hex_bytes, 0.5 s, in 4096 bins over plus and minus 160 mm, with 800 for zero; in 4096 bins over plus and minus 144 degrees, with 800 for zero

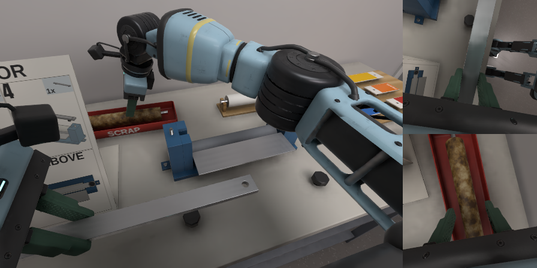R -201 315 438, -39 91 12, -22 -22 95, 54. L -151 249 82, 33 94 10, 29 0 -96, 27. Base. Head -16 45. Camera 390, 0 70 71, 100 0 0

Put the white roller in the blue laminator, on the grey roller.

41E88A4A57FF8027FA7EF800800800800800800FFF800800800800800
